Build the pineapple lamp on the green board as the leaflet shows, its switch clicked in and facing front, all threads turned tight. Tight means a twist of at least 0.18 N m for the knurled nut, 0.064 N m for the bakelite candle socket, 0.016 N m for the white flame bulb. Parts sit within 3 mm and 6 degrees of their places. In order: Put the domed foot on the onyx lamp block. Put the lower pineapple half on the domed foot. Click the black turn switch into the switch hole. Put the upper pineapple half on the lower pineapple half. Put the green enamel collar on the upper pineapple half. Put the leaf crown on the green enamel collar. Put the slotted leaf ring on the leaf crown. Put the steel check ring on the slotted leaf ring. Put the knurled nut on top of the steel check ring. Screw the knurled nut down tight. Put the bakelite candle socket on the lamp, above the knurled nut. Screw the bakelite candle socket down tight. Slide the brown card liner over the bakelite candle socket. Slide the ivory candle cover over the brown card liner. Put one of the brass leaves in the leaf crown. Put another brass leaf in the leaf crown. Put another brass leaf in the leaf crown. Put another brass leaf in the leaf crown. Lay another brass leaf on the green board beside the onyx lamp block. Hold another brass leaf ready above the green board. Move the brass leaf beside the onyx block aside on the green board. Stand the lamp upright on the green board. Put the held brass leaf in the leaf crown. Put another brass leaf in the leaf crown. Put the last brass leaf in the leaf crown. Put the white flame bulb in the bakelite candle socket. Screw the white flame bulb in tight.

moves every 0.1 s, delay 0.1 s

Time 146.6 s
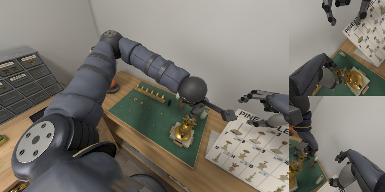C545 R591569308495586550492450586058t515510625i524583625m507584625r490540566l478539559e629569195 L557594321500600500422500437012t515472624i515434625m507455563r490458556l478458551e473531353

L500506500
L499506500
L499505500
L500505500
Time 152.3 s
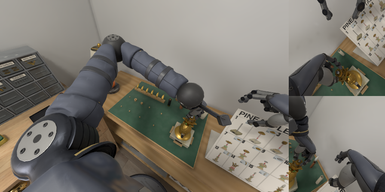C545 R591569308495586550492449586058t515510625i524583625m507584625r490540566l478539559e629569195 L557599321500600500422500437004t500466624i530440625m507456570r490458562l479459556e474535354

Lt505507500i496493500
Lt513508500i488492500
Lt517507500i484494500
Lt513502499i488498499
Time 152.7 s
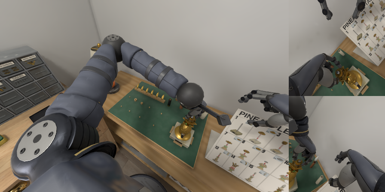C545 R591569308495586550492450586058t515510625i524583625m507584625r490540566l478539559e629569195 L557599321500600500422500437013t504472624i527433626m507456570r490458562l479459556e474535353

Lt507495499i495505499
Lt502488498i500512498
Lt501485497i502515497
Lt498487497i502514497
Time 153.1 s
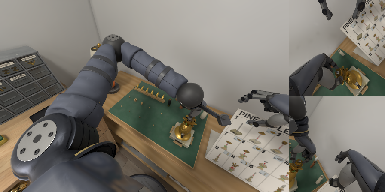C545 R591569308495586550492450586058t515510625i524583625m507584625r490540566l478539559e629569195 L557599321500600500422500437012t516472623i515433625m507456570r490458562l479459556e474535353

Lt497488497
Lt496487497i503514496
Lt496486497i504515496
Lt496485497i505515496
